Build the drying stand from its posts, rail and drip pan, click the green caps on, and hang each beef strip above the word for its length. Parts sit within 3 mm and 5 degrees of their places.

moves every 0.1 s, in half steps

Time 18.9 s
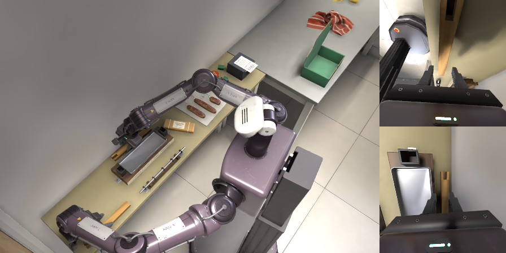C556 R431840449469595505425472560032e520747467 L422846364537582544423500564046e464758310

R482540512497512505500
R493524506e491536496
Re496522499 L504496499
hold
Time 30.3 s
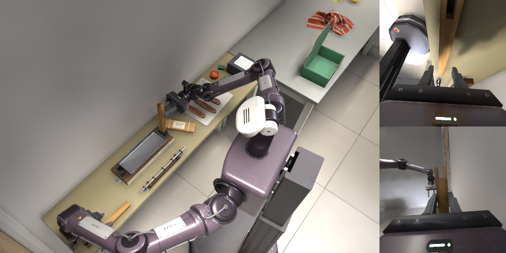C556 R475807474433483427426500568028e592780516 L422846364537582544424500564046e464758311

hold
R504518499
R504508499
R504506499
hold
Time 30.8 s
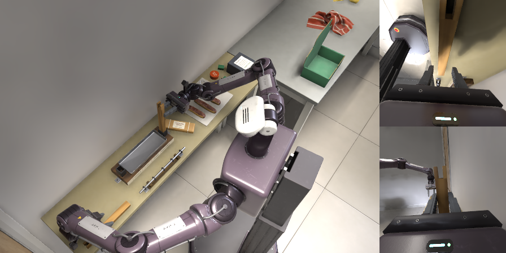C556 R475807474433485427426500568028e593779516 L422846364537582544424500564046e464758310

hold
hold
R504506501500502498519
hold
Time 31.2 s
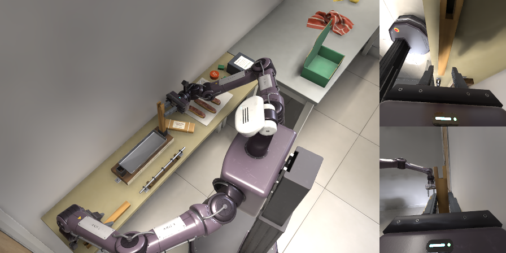C556 R475807474433484427427500568028e593779516 L422846364537582544423500564046e464758310

R504506501
hold
hold
hold
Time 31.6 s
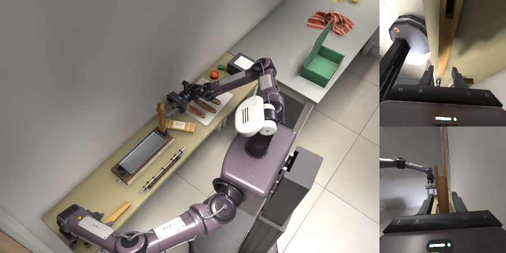C556 R475808474432485428427501568047e593779516 L422846364537582544424500564046e464758310

R505498503 L502502500
R517502515 L502514498
R529506529 L502526498e492520512
R534506534 L502530498e492530512
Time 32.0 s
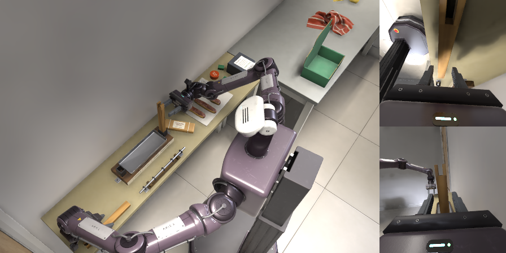C556 R479809478432485428427501568047e596779515 L422850364537582544424500565046e464760311

R531504532 L502530500500500500486e490522510
R520504518 L502530500
R509500504500498500500 L502526500
L502514500
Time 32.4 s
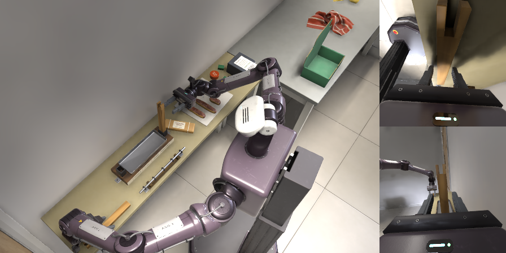C556 R483809482433486427426501568047e599778515 L422856364537582544424500565039e463764312

hold
hold
L502498500500500502468
R502500500
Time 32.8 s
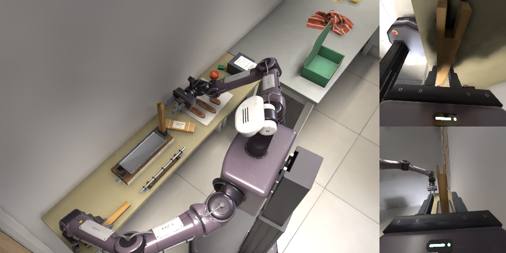C556 R482809482433486427426501568047e599778515 L422856364537582544424500565027e463764312

L502498500500500500500
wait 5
L502498500
hold
hold
R505500505496504493507 L502476500500502502500
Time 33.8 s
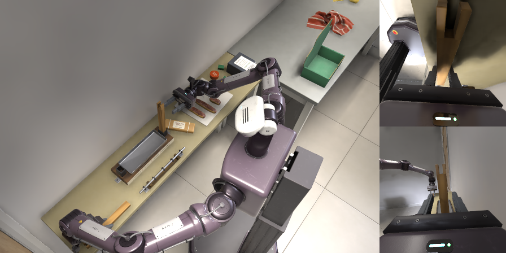C556 R482810482433486427426501568047e599779515 L421856364537582544424500565027e463764312

R511504512491506486500 L502454502502504502500
R516506517487506478500 L504448509508512507500
R519508521484508473500 L506458517513522512500
R517506521484510471500 L507466521517526513500
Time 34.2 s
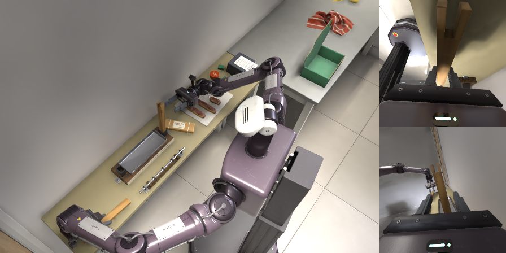C556 R485811485427490432432519570054e604777514 L422847366537581545430492571027e464760311

R517508521483510469500 L507472521517528513500
R517508521483510469500 L505476522517528515500
R517508521484510471500 L505476522517528515500
R519508521484510471500 L507476521517528515500
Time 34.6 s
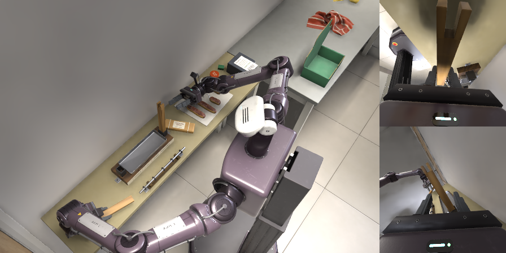C556 R488813490421499439445543571054e612774513 L422841371538579547449476582027e464758311

R519508521483510469500 L507476521517528515500
R519510521483510469500 L507476521517528515500
R519510521481510469500 L507476521518528517500
R519510523482510471500 L507476523518528517500
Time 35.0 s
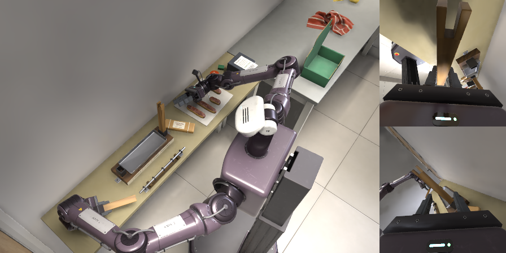C556 R492816495418511444463564567054e618771510 L423837376540577549471459587027e464756312

R523510524484510471500 L507476523519528514500
R526512525484512471500 L505476523520528516500
R527514529484512471500 L505476522518526517500
R527514531482512471500 L507476521518526517500
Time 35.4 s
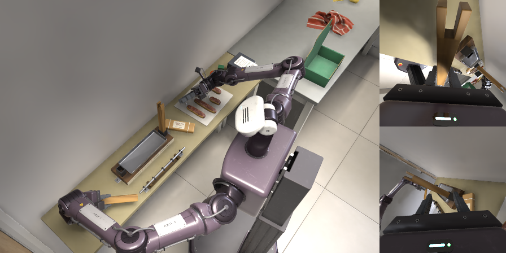C556 R497819501417522449485579560054e623769508 L424832381541575551496445584027e464754313

R529514533482514471500 L505476523520526516500e494502511
R534518536482514471500 L505476523520526516500e494506509
R535518540482514473500 L505478522518526517500e495498513
R537520541482516473500 L507478523518526517500e495496515
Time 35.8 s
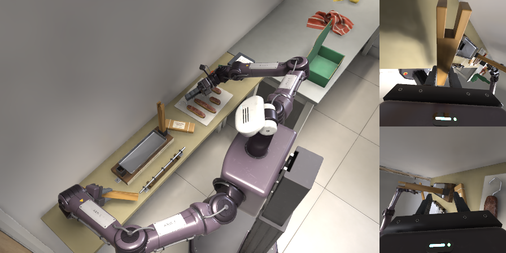C556 R504822509417533454509587548054e627767506 L425827386542573554520435573027e463753314

R543520546482518473500 L507478523520526518500e499490513
R548524551482518475500 L507478521520526518500e499490513
R550524553482520475500 L505476522520526518500
R549526555483522477500 L505478523520526516500
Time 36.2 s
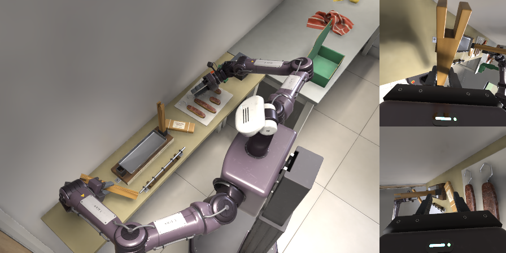C556 R514828520419544461532589532054e631766503 L426822391544571556542429557027e463751315

R549524555483524479500e509504494 L505480523518526517500
R546520552482526481500 L505480522518524519500
R541516549483528485500 L505478522520524518500
R537516541483528485500 L505480522520524518500
